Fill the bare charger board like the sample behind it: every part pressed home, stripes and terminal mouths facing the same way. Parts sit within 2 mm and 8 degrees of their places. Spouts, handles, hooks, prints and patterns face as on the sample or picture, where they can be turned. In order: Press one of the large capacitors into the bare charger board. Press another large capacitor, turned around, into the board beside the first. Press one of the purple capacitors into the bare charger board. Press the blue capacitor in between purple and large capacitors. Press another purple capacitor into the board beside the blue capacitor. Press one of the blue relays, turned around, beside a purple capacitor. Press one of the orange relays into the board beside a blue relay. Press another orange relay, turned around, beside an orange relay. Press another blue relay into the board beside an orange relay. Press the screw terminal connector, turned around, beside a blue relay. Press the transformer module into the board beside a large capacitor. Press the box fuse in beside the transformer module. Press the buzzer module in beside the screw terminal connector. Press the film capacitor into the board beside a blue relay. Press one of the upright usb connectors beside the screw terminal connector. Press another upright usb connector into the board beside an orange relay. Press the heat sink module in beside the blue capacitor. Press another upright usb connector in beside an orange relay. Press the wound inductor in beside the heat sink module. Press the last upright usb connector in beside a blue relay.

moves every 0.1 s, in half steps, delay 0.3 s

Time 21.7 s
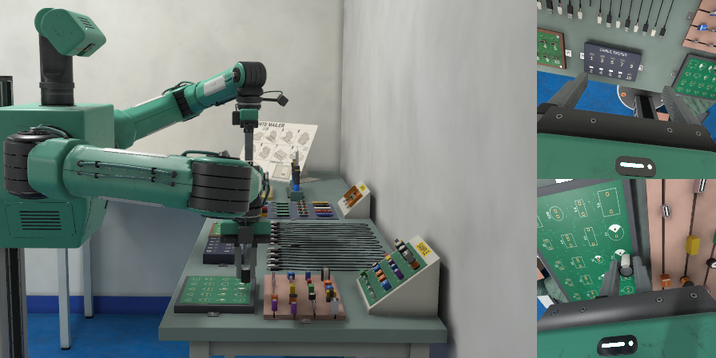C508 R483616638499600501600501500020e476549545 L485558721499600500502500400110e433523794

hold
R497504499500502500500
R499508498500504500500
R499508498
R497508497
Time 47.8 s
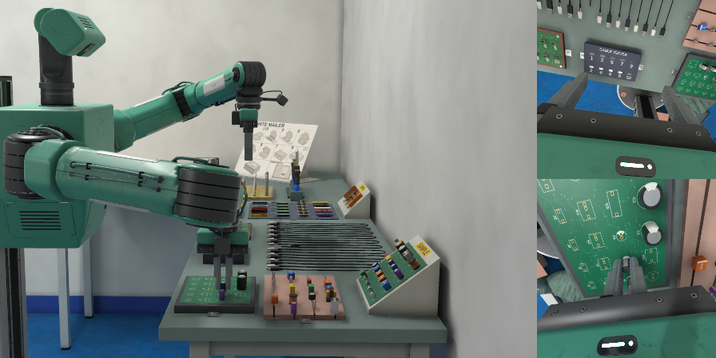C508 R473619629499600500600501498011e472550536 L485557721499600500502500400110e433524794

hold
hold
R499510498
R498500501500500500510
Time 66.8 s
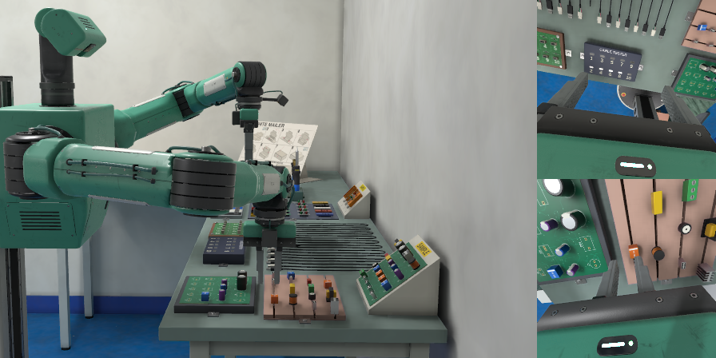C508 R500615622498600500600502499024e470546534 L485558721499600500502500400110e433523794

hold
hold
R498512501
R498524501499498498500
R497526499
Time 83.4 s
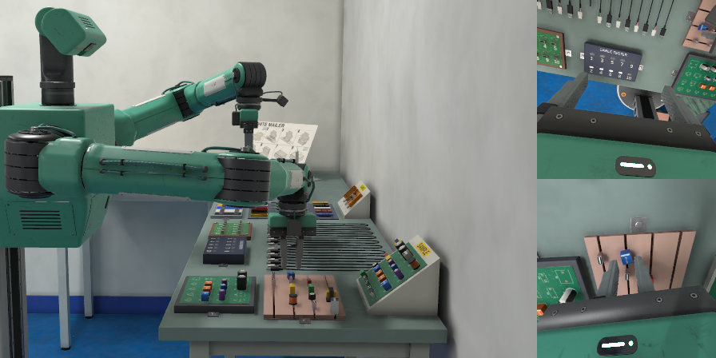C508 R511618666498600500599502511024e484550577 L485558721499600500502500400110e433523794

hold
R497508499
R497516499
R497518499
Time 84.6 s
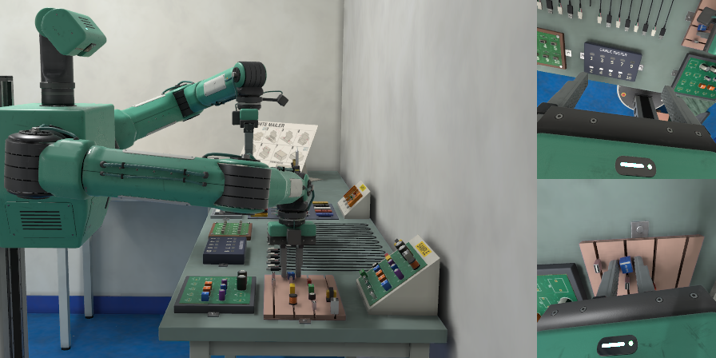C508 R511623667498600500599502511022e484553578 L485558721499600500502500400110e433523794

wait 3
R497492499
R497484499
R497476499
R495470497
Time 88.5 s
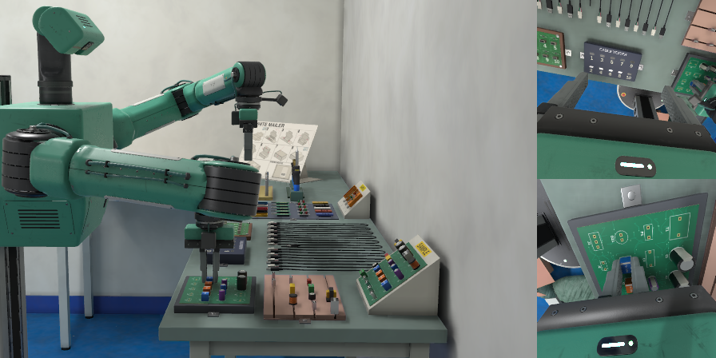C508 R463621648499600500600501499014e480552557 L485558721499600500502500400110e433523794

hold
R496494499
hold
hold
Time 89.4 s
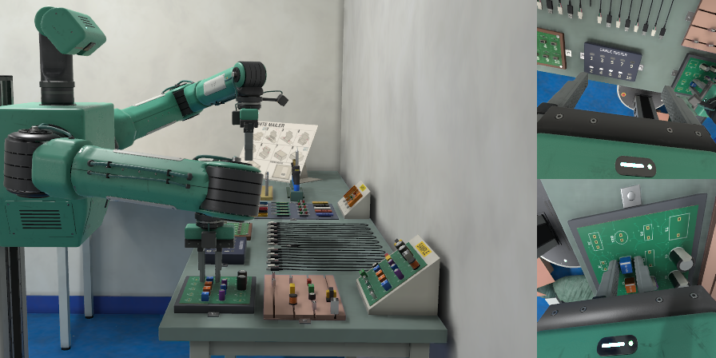C508 R464620648499600500600501499024e480551557 L485558721499600500502500400110e433523795

R545470490499560498500
R559486488502580499500
R562496489502588499500
R555498489499588498500
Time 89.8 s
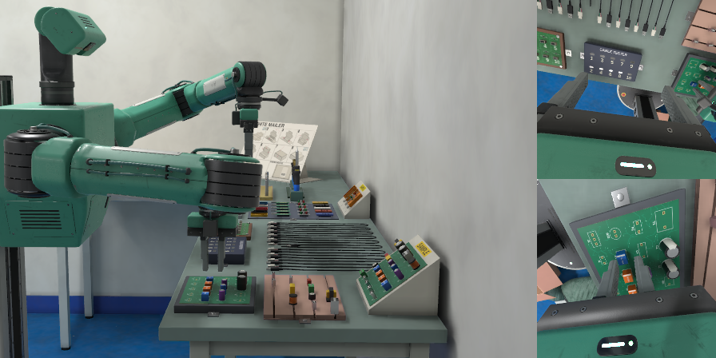C508 R466613648499600500599500487024e480547556 L485558721499600500502500400110e433523795

R551498490499588498500e498498494
R550498491501588497500e498496492
R547500489501586497500
R547500489500588500500
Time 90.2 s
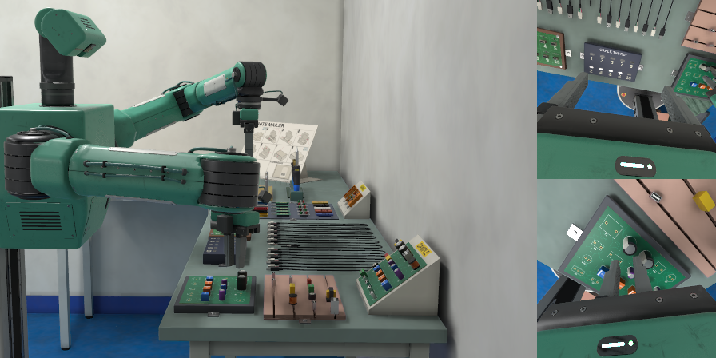C508 R479611646499600500572500431020e479547553 L485558721499600500502500400110e433523794

R548500491500590500500
R548498491501588497500e500502500
R548498491501588497500e501500502
R547498489502590499500e501502504
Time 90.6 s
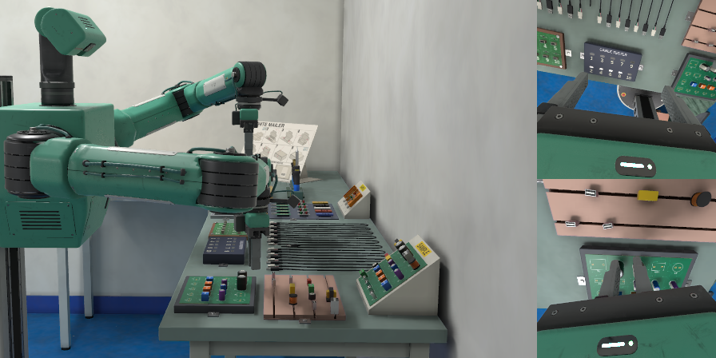C508 R491611645499600500513500401020e479548552 L485558721499600500502500400110e433523795

R547500489500586500500
R553498490499588498500
R556500491501588497500
R557502488501588497500e503506510
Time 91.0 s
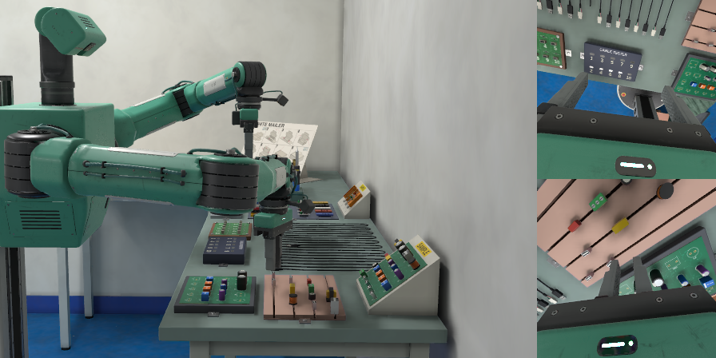C508 R503611643499600500442500419020e479548553 L485558721499600500502500400110e433523795

R555510489502582499500e504506513
R550520491502570499500e505512517
R533528492499546498500
R513526496499520498500
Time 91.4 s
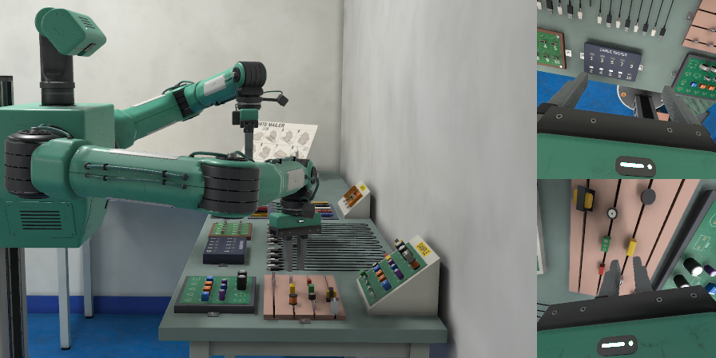C508 R515612641499600501404499471020e480550555 L485558721499600500502500400110e433523795

R501514497
hold
R497498499
hold
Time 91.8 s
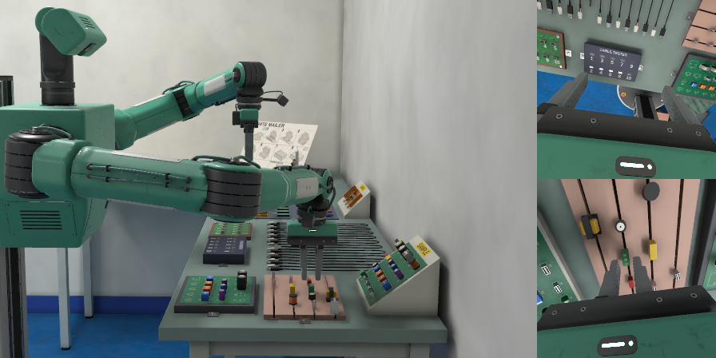C508 R522618640499600501400499500020e480552556 L485558721499600500502500400110e433523795

R497500499
R499510496
R499520496
R499520496
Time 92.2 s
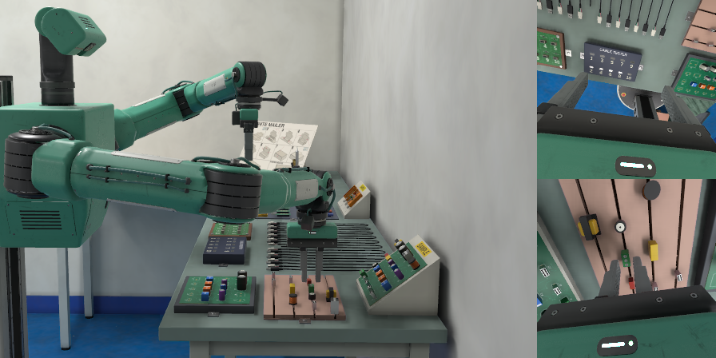C508 R522618640499600501400499500020e480552556 L485558721499600500502500400110e433523795

R497516499
R497508499
hold
hold
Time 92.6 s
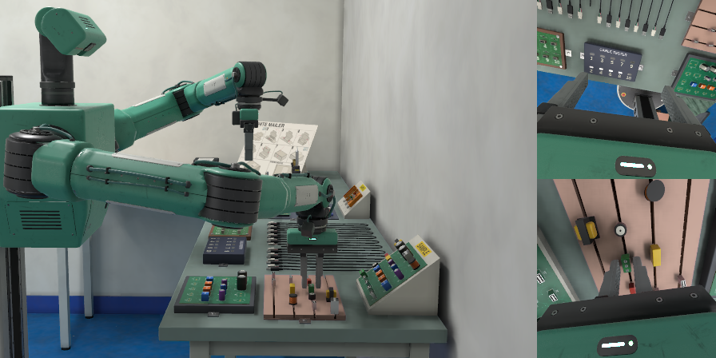C508 R522622640499600501400499500020e480554556 L485558721499600500502500400110e433523795

R497498499502500499480
hold
hold
hold
hold
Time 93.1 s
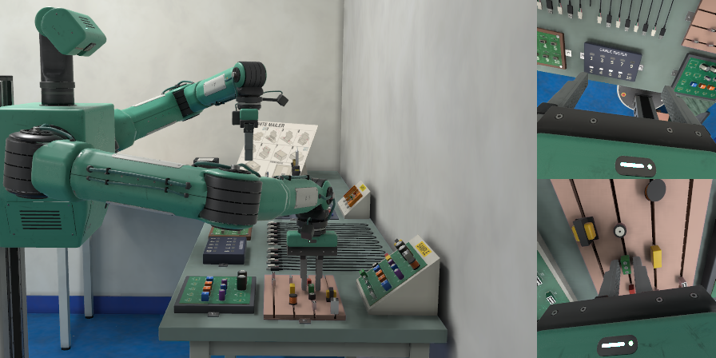C508 R521623640499600501400499500011e480555556 L485558721499600500502500400110e433523795

hold
R499492498
R499484498
R497476499
R494468500500496500500
R484456503500476500500
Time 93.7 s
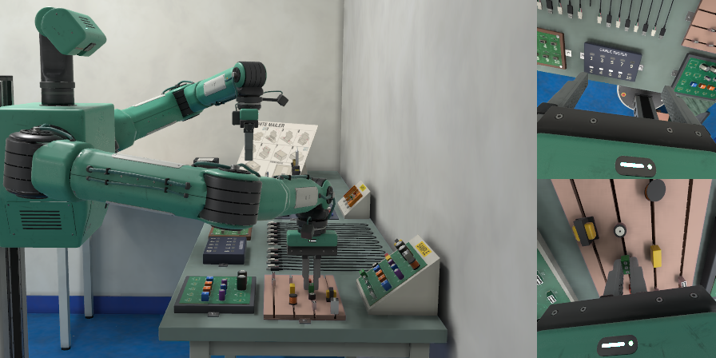C508 R522621640499600502400499500010e480555556 L485558721499600500502500400110e433523795

R471448507500454500500e501470497
R451454511500432500500
R432468517498418501500
R428484518498414501500
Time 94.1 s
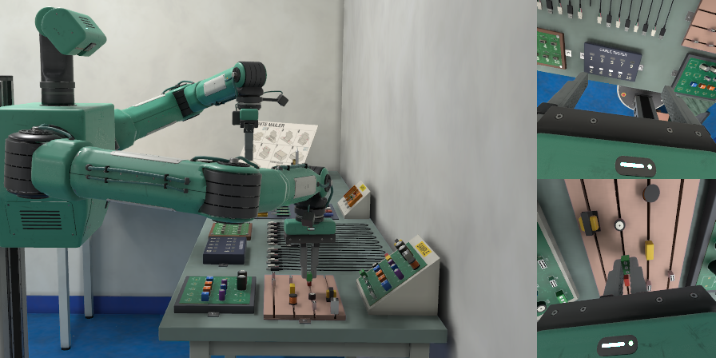C508 R520614641499600502401500488010e480552555 L485558721499600500502500400110e433523795

R433494519500414500500e501496504
R436500516501414502500e502498506
R436500516499412503500e502500508
R436500516500412500500e502502508
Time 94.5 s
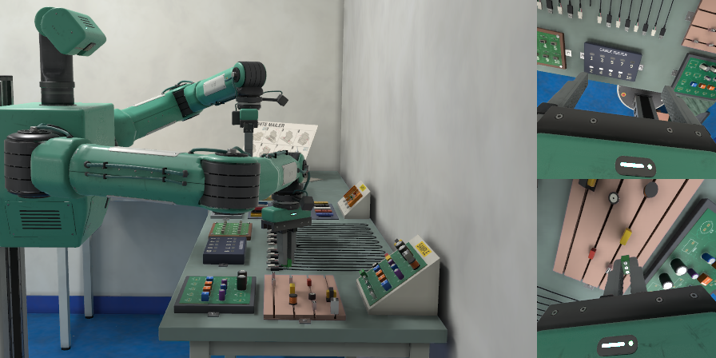C508 R504608645500600501432500427010e480547554 L485558721499600500502500400110e433523795

R438498517500412500500e504500511
R438498515501412502500e504498511
R440498515499412503500
R438500517500412500500
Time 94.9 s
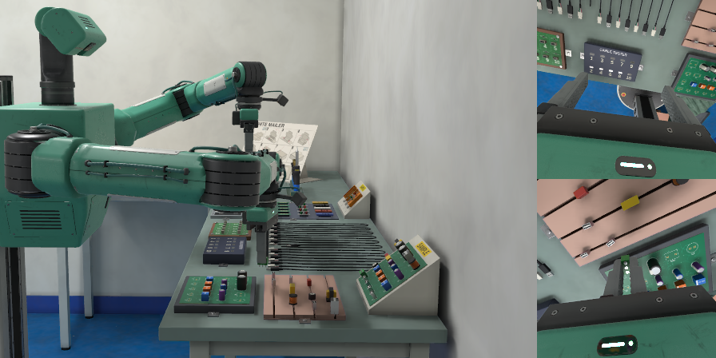C508 R492608648500600501483501401010e480547555 L485558721499600500502500400110e433523795

R438500517500414500500
R434498517501412502500
R432498517499414503500e508494525
R428502518498414501500e509494529
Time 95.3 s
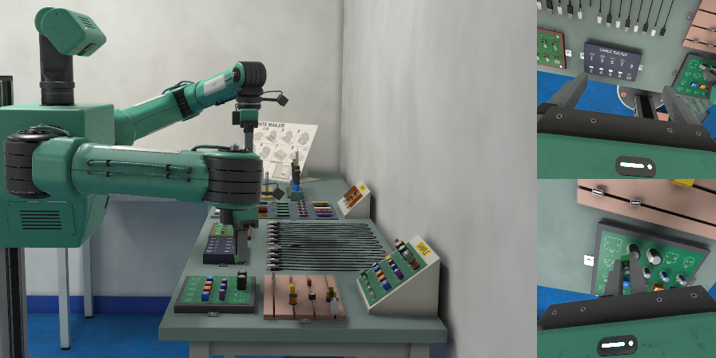C508 R477608652500600500555501416010e481547559 L485558721499600500502500400110e433523795

R429508520500414500500e508504533
R433524519501420502500e507516536
R443540514501432502500e505526530
R466538506501460502500e503522516
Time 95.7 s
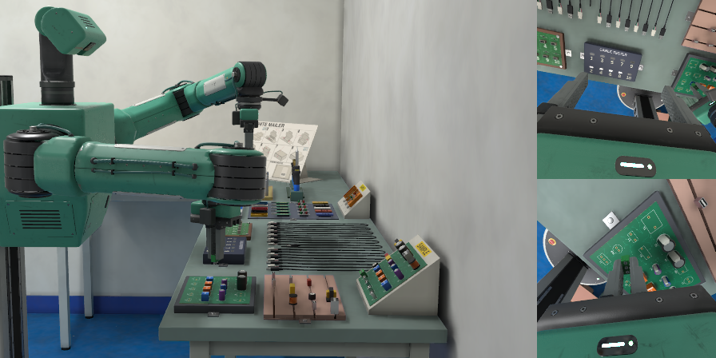C508 R462609656499600500594501467010e483546565 L485557721499600500502500400110e433522795

R488530502
R497516499
hold
R499498498499500498500
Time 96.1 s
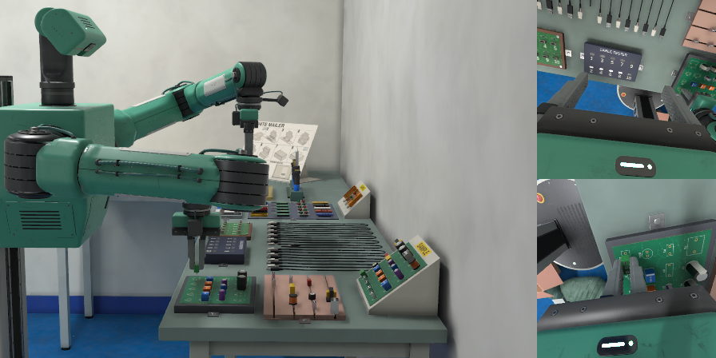C508 R455617659498600500600502499010e483551570 L485558721499600500502500400110e433523794

hold
hold
R497502497
R497506497
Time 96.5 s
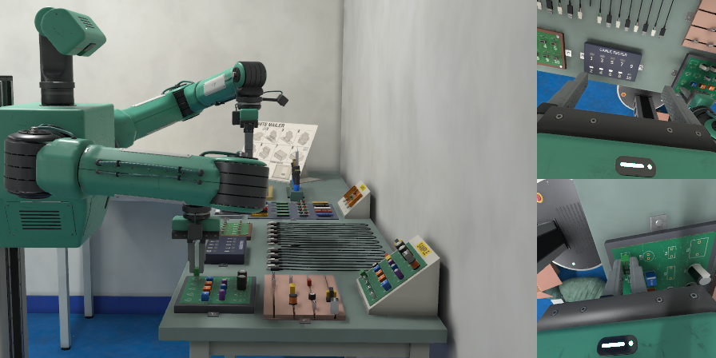C508 R455618658499600500600501499010e483551570 L485558721499600500502500400110e433523794

R498506494
R499508496
R498512501
R499516503
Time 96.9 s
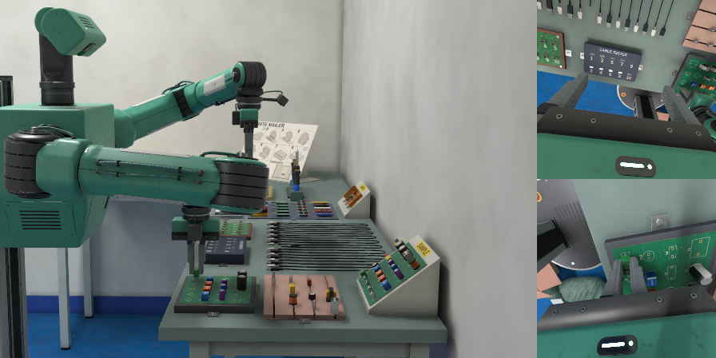C508 R455619658499600500600501499010e483552570 L485558721499600500502500400110e433523794

R498522501
R499524498
R499526498
hold
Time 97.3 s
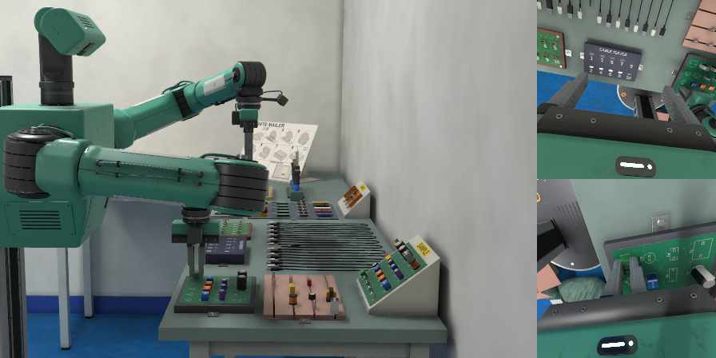C508 R455620658499600499600501499010e483553570 L485557720499600500502500400110e433523794

hold
R499512498
R497500499499500498510
R497498499
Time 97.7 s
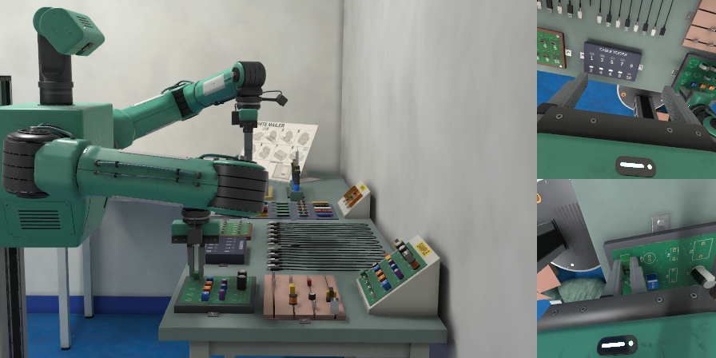C508 R455620658499600500600501499010e483553570 L485558721499600500502500400110e433523794

hold
R497496499
hold
hold
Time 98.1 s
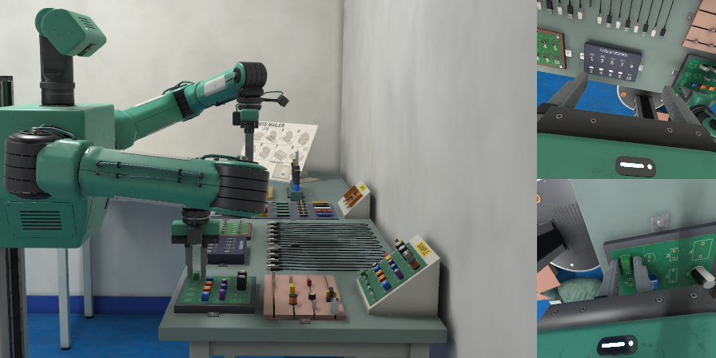C508 R455620658500600500600500499020e483553570 L485558721499600500503500400110e433523794

hold
R499484498
R501468497
R512458492
R529458485500500500510
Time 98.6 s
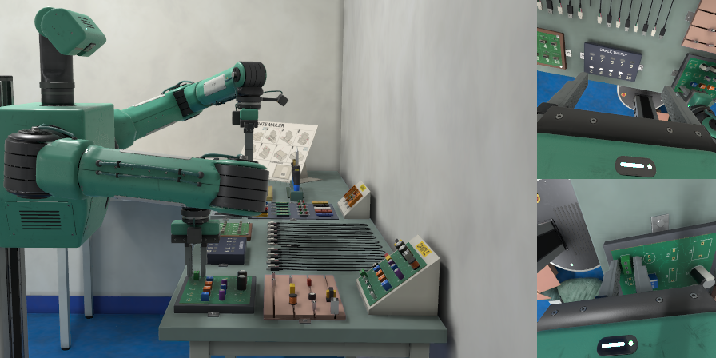C508 R455620658500600500600500499020e483552570 L485558721499600500502500400110e433523794

R558468471
R580486460
R593496456
R597498455500502500500e485496452
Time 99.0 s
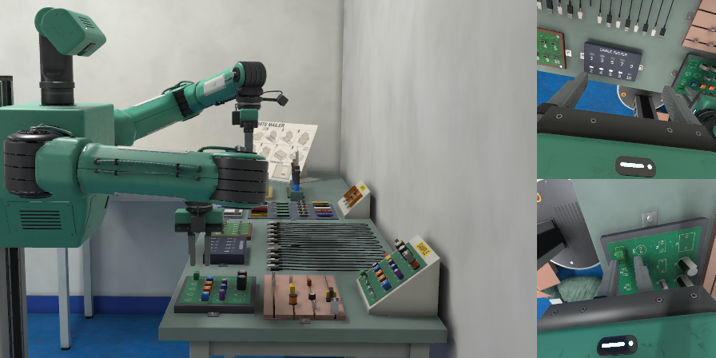C508 R460611656500600500600500499030e482547564 L485558721499600500502500400110e433523794

R595498456e486492456
R593498456e487496466
R593498456e489502472
R595498456e493498479
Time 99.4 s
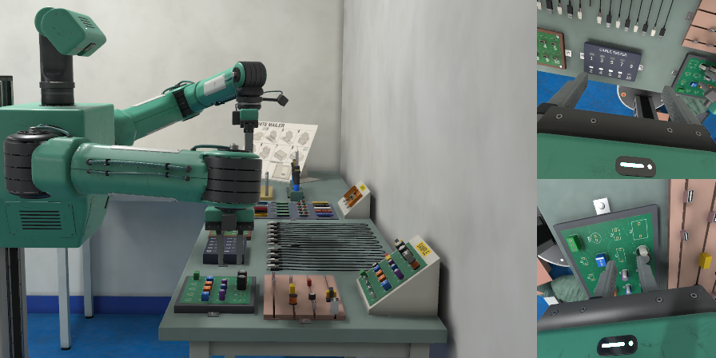C508 R481611647499600500600501499030e479546553 L485558721499600500502500400110e433523794

R595500456
R596498457500500500500
R593498456
R593500456
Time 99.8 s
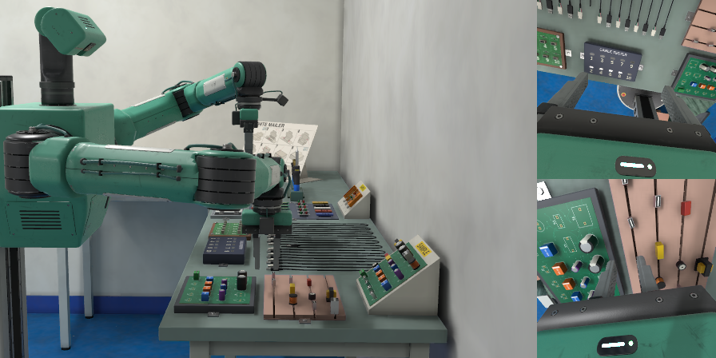C508 R502611638499600500600501499030e477545548 L485558721499600500502500400110e433523794

R586504460e506500513
R573512467
R545518477
R520522490
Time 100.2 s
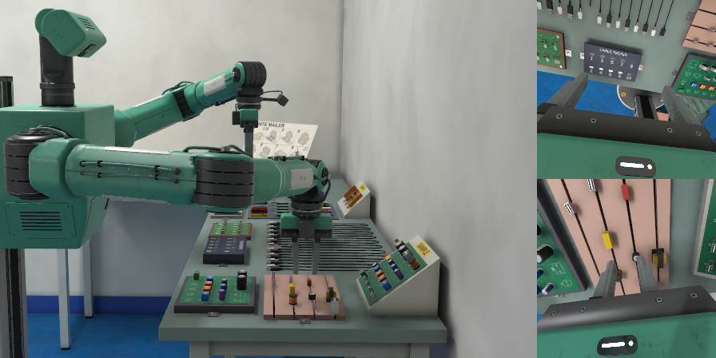C508 R523611630498600500600502499030e477546548 L485558721499600500502500400110e433523794

R505514496
hold
hold
hold
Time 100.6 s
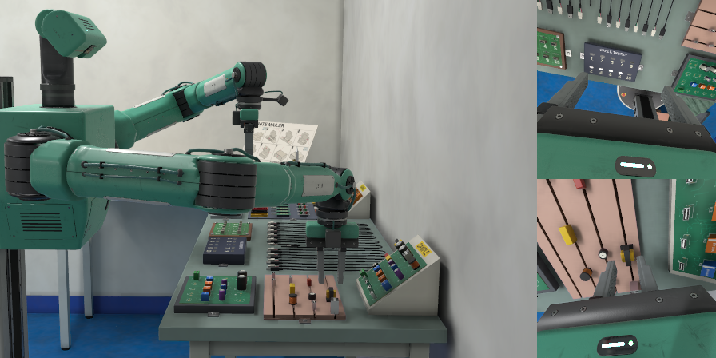C508 R532615626499600500600501498030e478548550 L485558721499600500502500400110e433524794

R498510501
R498520501
R498526501
R498522501
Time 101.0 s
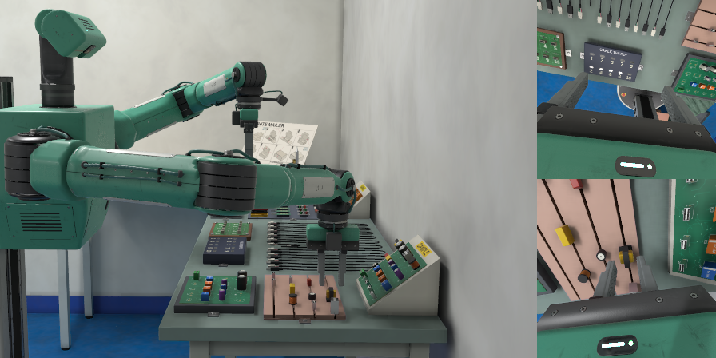C508 R532616626499600500600501499030e478549550 L485558721499600500502500400110e433524794

R497518499
R497512499
R497506499
hold
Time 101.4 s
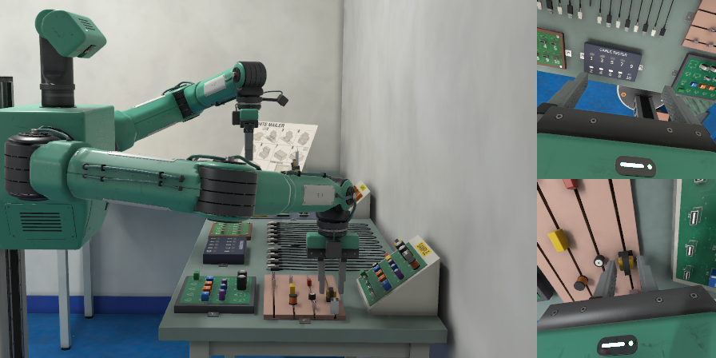C508 R532621626499600500600501499030e478552550 L485558721499600500502500400110e433524794

R499498498500500500469
hold
R497498499
hold
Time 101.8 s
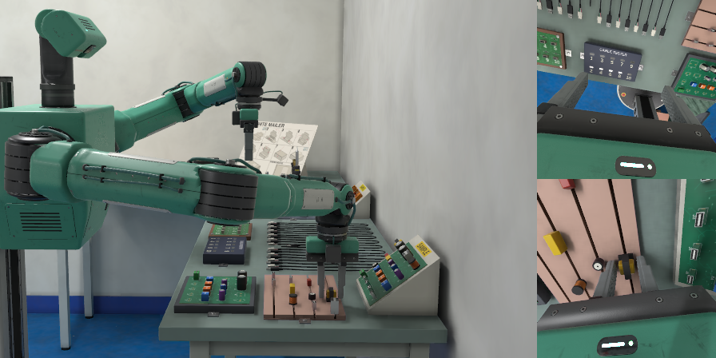C508 R532623626499600500600501499030e478552551 L485558721499600500502500400110e433524794

hold
hold
R497484499
R496468499
R489446505e499474498
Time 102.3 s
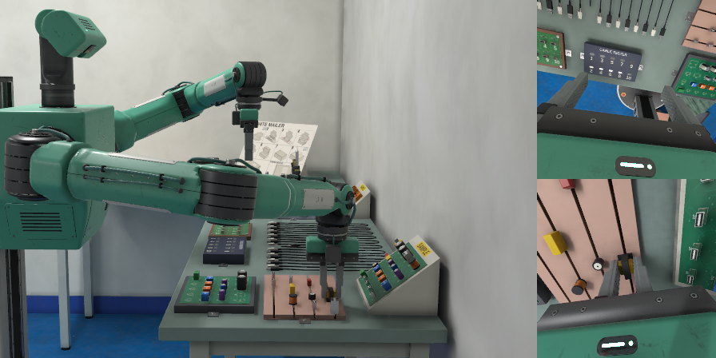C508 R532623626499600500600501499020e478552551 L485558721499600500502500400110e433524794

R477432514e500464500 Le502494499
R455440529e503466501
R433460542
R422476552
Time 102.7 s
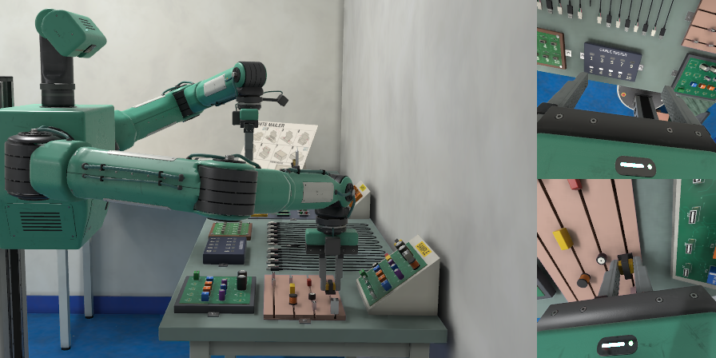C508 R530614627499600500600501498020e478546550 L485557721499600500502500400110e433523795

R417492555
R415498556
R414500554e510500526
R413500557e510496532
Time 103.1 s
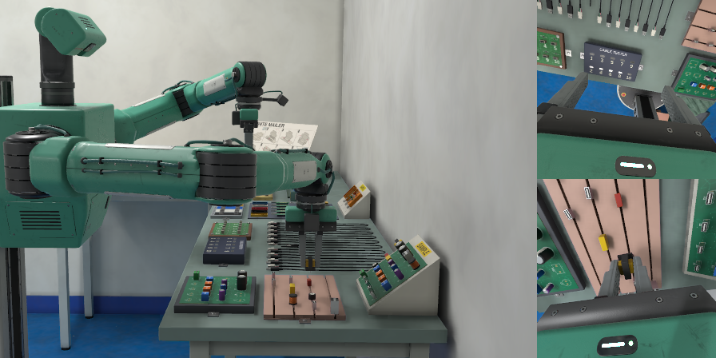C508 R516607637499600500600501499020e479544551 L485558721499600500502500400110e433523795

R413500557
R415504556
R423508549
R444528534
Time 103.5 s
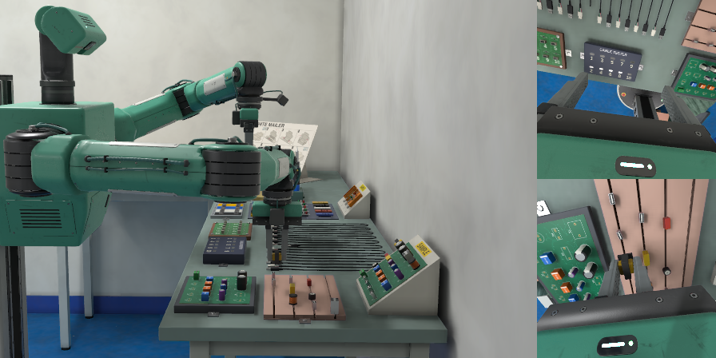C508 R497607649499600500600501499020e481543558 L485558721499600500502500400110e433523795

R468544518
R487546506
R496534499
R499518496
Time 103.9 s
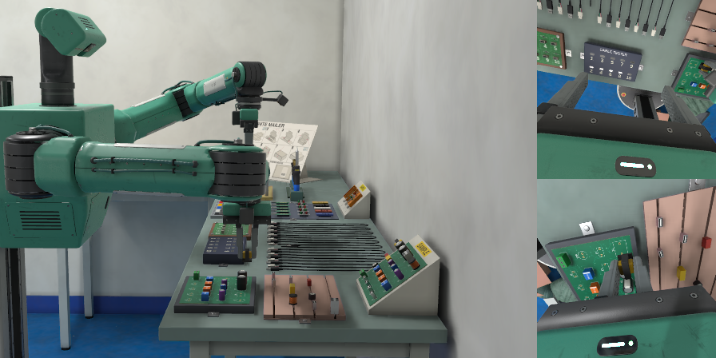C508 R483611658499600500600501499020e483547565 L485558721499600500502500400110e433523794

hold
hold
hold
R497502499500498500500e501496502
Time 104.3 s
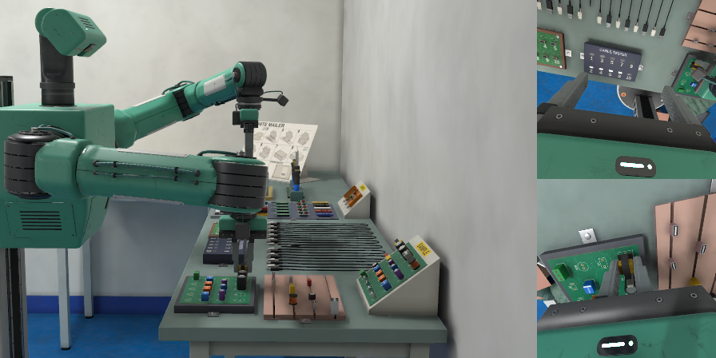C508 R482618658499600500600501499020e483550565 L485558721499600500502500400110e433523794

R497506497
R497506497
R499508496
R497512499
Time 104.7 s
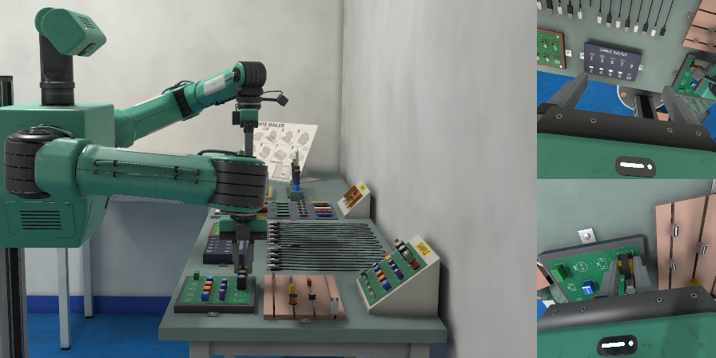C508 R482618658499600500600501499020e483550566 L485558721499600500502500400110e433523794

R498516501
R498526501
R497534499
hold
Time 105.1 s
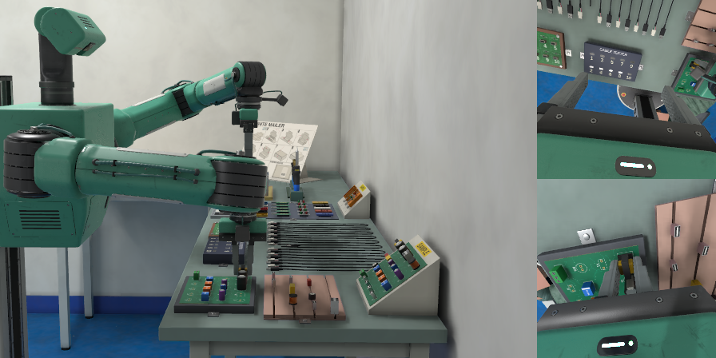C508 R482619658499600500600501499020e483550566 L485557721499600500502500400110e433523794

R497524499
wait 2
R497512499
R497500499500500500510
R498498501
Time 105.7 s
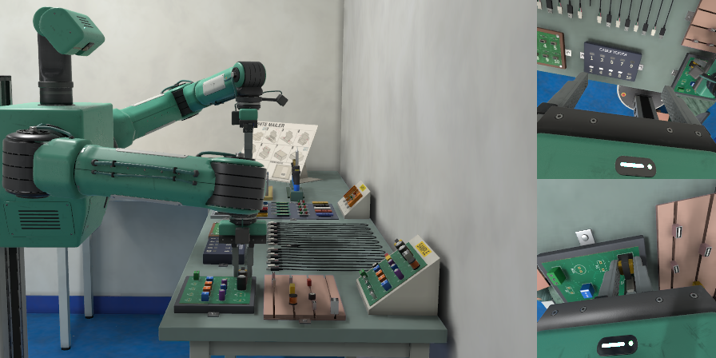C508 R482620658499600500600501499020e483551566 L485558721499600500502500400110e433523794

R497496499
hold
hold
hold
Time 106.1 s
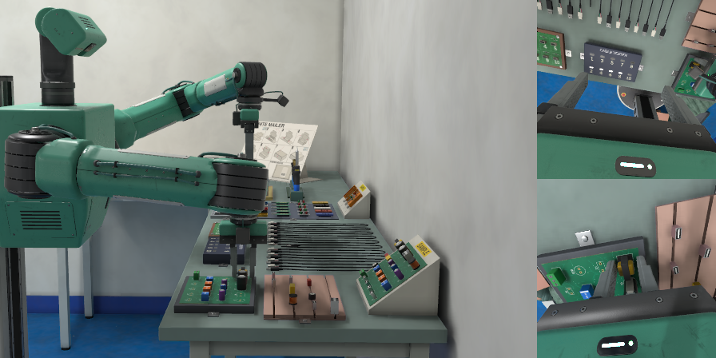C508 R482620659499600499600501499030e483551566 L485558721499600500503500400110e433523795

hold
R500484500
R499468498
R501454497
R511450496500500500487
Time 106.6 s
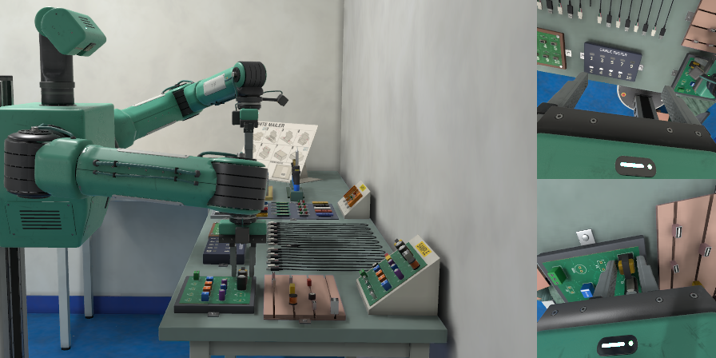C508 R482620658499600500600501499030e483551566 L485558721499600500502500400110e433523795

R544462493e501474496
R574480489
R592490486500498500500
R596496485
